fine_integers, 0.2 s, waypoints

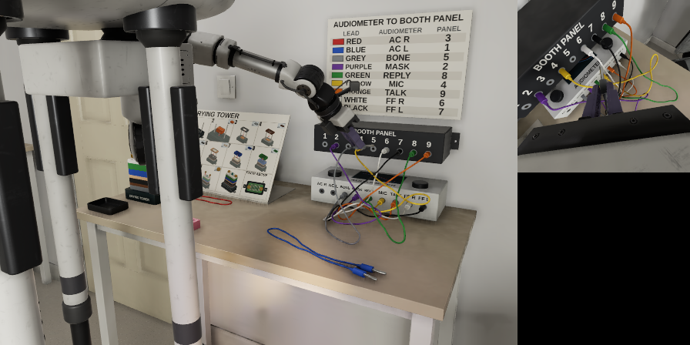R 729 -240 221, 53 -41 -74, -61 -80 1, 12. Base. Camera -361 -603 438, 82 51 -26, 52 -85 -1
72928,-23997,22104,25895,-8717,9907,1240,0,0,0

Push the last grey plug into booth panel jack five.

74634,-24551,21984,27934,-4483,10722,48,5,-5,-1
